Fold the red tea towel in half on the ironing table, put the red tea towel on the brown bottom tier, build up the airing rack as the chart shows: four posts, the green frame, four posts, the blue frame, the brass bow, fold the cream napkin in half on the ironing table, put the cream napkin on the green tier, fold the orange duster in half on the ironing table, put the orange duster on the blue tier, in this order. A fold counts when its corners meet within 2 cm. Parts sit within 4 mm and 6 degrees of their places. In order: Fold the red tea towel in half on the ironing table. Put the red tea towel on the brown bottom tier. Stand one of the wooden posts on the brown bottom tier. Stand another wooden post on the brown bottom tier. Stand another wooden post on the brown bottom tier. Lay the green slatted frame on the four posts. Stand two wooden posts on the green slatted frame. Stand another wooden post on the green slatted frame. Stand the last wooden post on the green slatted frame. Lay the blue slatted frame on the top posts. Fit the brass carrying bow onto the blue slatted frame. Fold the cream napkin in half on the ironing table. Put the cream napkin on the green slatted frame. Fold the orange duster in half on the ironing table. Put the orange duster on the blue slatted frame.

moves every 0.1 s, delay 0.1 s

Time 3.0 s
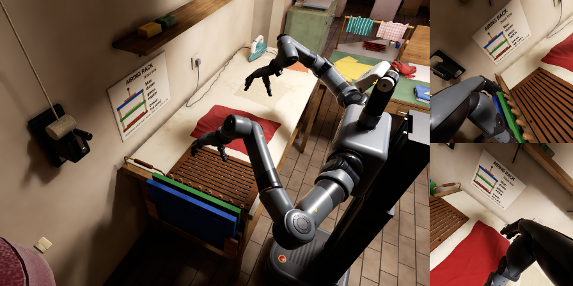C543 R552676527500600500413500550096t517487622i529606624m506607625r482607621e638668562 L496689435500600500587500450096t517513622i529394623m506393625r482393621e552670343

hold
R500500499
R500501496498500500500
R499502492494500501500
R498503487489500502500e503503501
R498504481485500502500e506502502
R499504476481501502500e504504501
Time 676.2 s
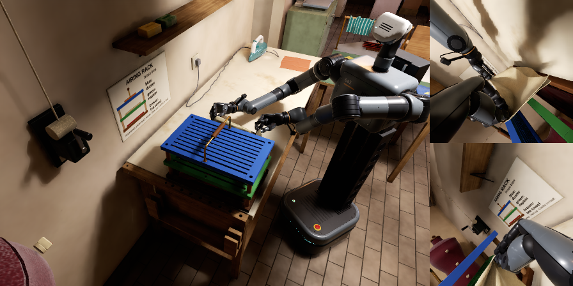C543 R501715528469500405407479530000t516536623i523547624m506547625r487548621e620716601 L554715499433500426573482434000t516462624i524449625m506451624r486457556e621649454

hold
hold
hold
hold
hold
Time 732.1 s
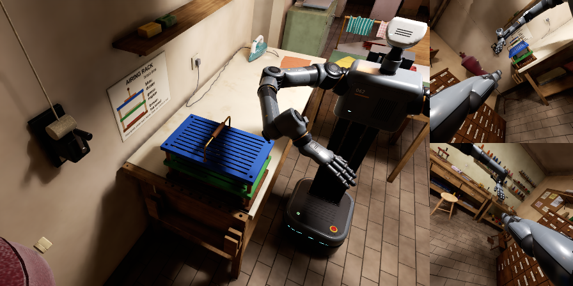C543 R590678398519596482569473433028t558603574i533643596m506653602r478644597e560650507 L712682338473596506595528483029t558397574i533357597m506347602r478356597e762641413

R498500501 B513500498
B523500499
B533500500
B542500500
B549500500
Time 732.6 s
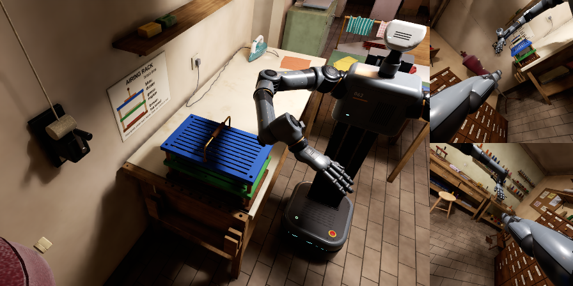C543 R584678389519596481569473433028t558603574i533643596m506653602r478644597e556650499 L705682328473596505595528483029t558397574i533357597m506347602r478356597e757641405

B555500500
B559500500
B561500500
B561500499
B560500499
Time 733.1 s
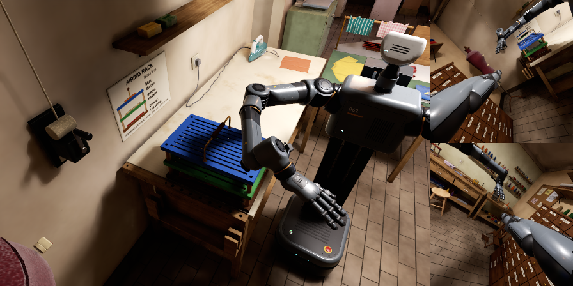C543 R565678359520596481569473433028t558603574i533643596m506653602r478644597e537650467 L687682297473596506595528483029t558397574i533357597m506347602r478356597e738641373

L500500501 B558500500
B554500500
B547500500
B539500500
B531500500
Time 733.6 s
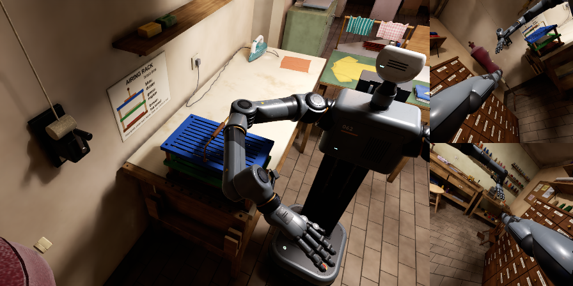C543 R551679334520596482569473433028t558603574i533643596m506653602r478644597e523650444 L672683273473596506595527483029t558397574i533357597m506347602r478356597e724641349

B522500500
B511500500
B503500498
B500500493
B500500486
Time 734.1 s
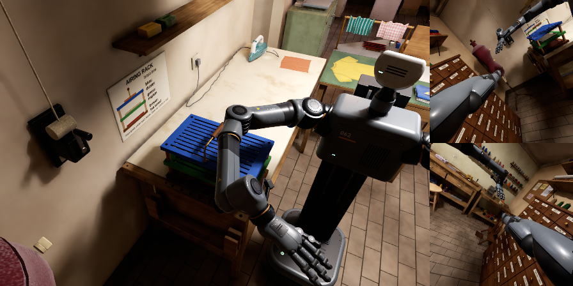C543 R548678330520596481569473433028t558603574i533643596m506653602r478644597e520650438 L669682268473596506595528483029t558397574i533357597m506347602r478356597e721641343

B500500478
R497501499 L497501499 B500500471
R497501500 L497500499 B500500464
B500500458
B499500452
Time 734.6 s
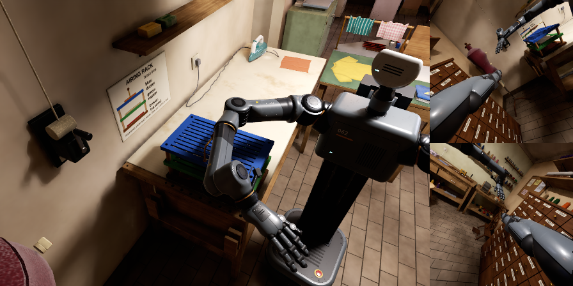C543 R534678343517596479560473425028t558603574i533643596m506653602r478644597e519650454 L647682267474596509592528472029t558397574i533357597m506347602r478356597e707641335

R500499502 L499499502 B499500447
L499500501 B500500442
L499500500 B501500437
B500500432
R499501501500501500500 B500500428
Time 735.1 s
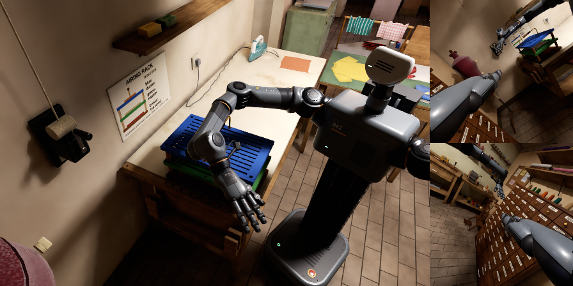C543 R513678371512596476541473413028t558603574i533643596m506653602r478644597e523650483 L605682272477596515583528451029t558397574i533357597m506347602r478356597e680641325

B500500424
L500499502 B500500421
B500500419
B500500418
B500500417
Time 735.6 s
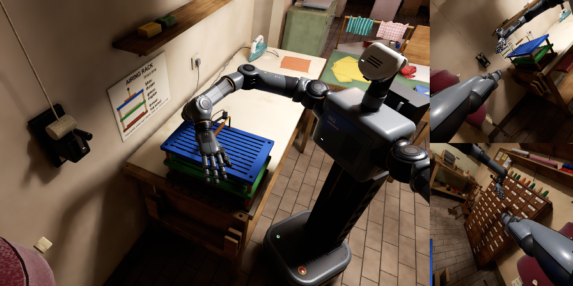C543 R497678411505596473516473405028t558603574i533643596m506653602r478644597e535650512 L559682290481596521567528431029t558397574i533357597m506347602r478356597e649641321

B500500416
B500500416
B500500417
B500500419
B500500421
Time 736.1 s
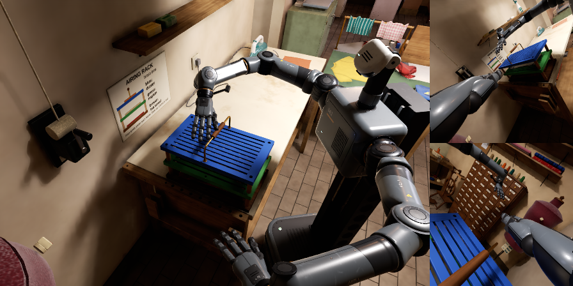C543 R492678460496596473486473405028t558603574i533643596m506653602r478644597e560650544 L514682326489596525542528414029t558397574i533357597m506347602r478356597e609641327

B500500424
B500500427
B500500431
B500500436
R500499499 L501499499 B500500441
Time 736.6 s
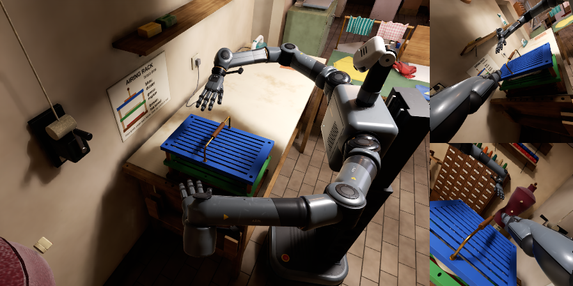C543 R502678506488596475458473414028t558603574i533643596m506653602r478644597e596650568 L482682371497596527514528405029t558397574i533357597m506347602r478356597e570641346

B500500446
B500500452
B500500458
L500500499 B500500465
R500500499 B500500471
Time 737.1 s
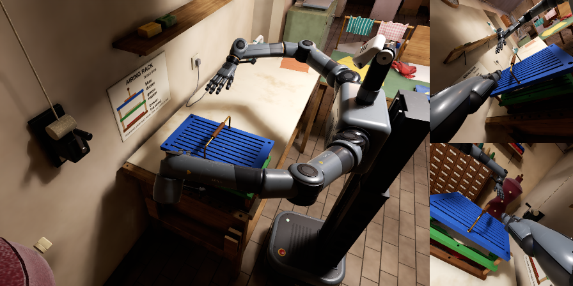C543 R513678529485596478444473422028t558603574i533643596m506653602r478644597e614650574 L472682399501596528498528404029t558397574i533357597m506347602r478356597e555641359

L501500498 B500500478
R500500498500499500500 B500500485
L500500498 B500500493
hold
hold
